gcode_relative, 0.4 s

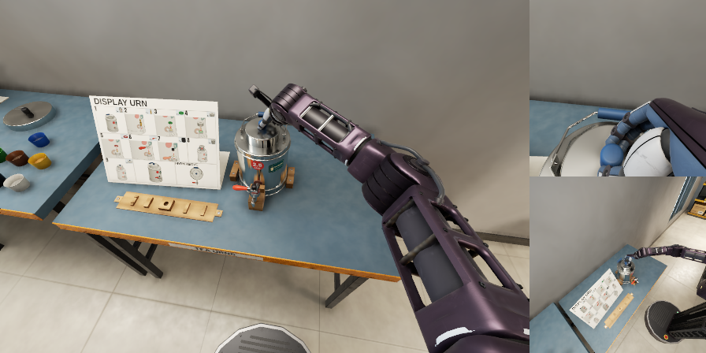R 661 98 248, 9 54 -84, 95 -29 -8, 17, tips 12 22 104, 20 51 104, 6 53 103, -9 36 47, -18 35 43. Base. Camera 121 9 677, 62 10 -78, 15 -99 0

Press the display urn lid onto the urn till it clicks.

G91 G1 X-0.3 Y0.6 Z-3.8 A0.0 B0.0 C0.0 S2.6
